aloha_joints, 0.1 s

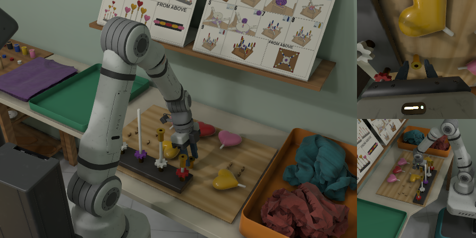R joints 10 18 129 -27 36 112, 434 -127 825, -4 -26 -97, 99 -17 0, 41. Torso joints 391. Base. Camera -497 -480 1685, 75 33 -57, 41 -91 2
[0.178, 0.308, 2.259, -0.465, 0.624, 1.948, 0.37, 0.391, 0.000, 0.000, 0.000]

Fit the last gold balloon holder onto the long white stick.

[0.178, 0.308, 2.259, -0.463, 0.625, 1.947, 0.01, 0.391, 0.000, 0.000, 0.000]
